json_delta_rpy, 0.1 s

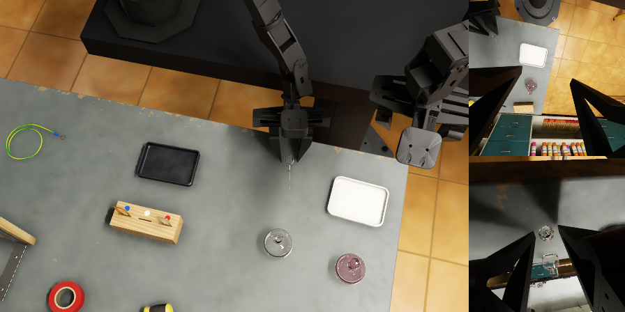R 321 -102 18, 57 13 -81, -24 97 -1, 32. L 347 85 268, -1 7 -100, 8 99 6, 66. Camera 741 -55 966, -38 -15 -91, -25 97 -6

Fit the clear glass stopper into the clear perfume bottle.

{"right": {"position": {"x": 0.2, "y": 0.5, "z": 0.0}, "rotation": {"roll": 0.2, "pitch": -0.1, "yaw": 0.0}, "grip": 0.21}}
